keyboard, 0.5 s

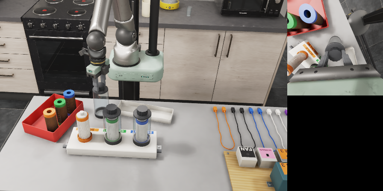R -181 743 1081, 0 100 0, 48 0 88, 42. Base. Camera 911, 1 59 81, 100 -2 0

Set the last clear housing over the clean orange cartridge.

> a1 r19 s1 q8 x10
